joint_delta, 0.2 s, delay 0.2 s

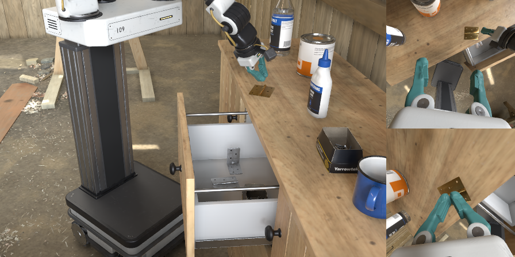R joints -4 56 18 81 20 27 -5, 567 44 308, 21 45 -87, 4 -89 -46, 0. L joints -2 -7 -3 120 0 49 5, 421 180 539, 30 0 -95, 7 -100 2, 72. Torso joints 709. Camera 1126 -902 726, -57 67 -48, 76 65 0

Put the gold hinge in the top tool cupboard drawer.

R487581543427485481431500 L500499500501500500500500
